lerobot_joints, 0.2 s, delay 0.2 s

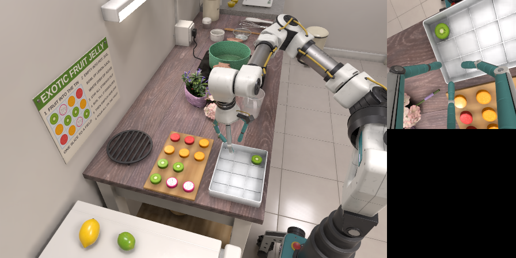R joints 118 27 -94 118 116 -96 42, 459 -42 77, -13 -16 -98, 66 72 -21, 48, tips 0 -30 199, 26 15 200, -27 15 200. Torso joints 251. Base. Camera 303 640 808, 30 -66 -69, -91 -41 0
{"j1.pos": 118.1, "j2.pos": 26.9, "j3.pos": -93.8, "j4.pos": 117.6, "j5.pos": 116.4, "j6.pos": -96.0, "j7.pos": 42.4, "grip.pos": 27, "thumb_x.pos": 0.0, "thumb_y.pos": -30.3, "thumb_z.pos": 199.3, "index_x.pos": 26.2, "index_y.pos": 15.0, "index_z.pos": 199.7, "middle_x.pos": -26.5, "middle_y.pos": 14.8, "middle_z.pos": 199.8, "t1.pos": 251.0, "forward.pos": 0.0, "left.pos": 0.0, "turn_left.pos": 0.0}

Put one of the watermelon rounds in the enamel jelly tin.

{"j1.pos": 115.1, "j2.pos": 27.5, "j3.pos": -95.3, "j4.pos": 104.4, "j5.pos": 106.7, "j6.pos": -91.1, "j7.pos": 36.1, "grip.pos": 27, "thumb_x.pos": 0.0, "thumb_y.pos": -30.3, "thumb_z.pos": 199.2, "index_x.pos": 25.7, "index_y.pos": 15.1, "index_z.pos": 199.6, "middle_x.pos": -26.6, "middle_y.pos": 14.9, "middle_z.pos": 199.8, "t1.pos": 251.3, "forward.pos": 0.1, "left.pos": 0.0, "turn_left.pos": 0.0}
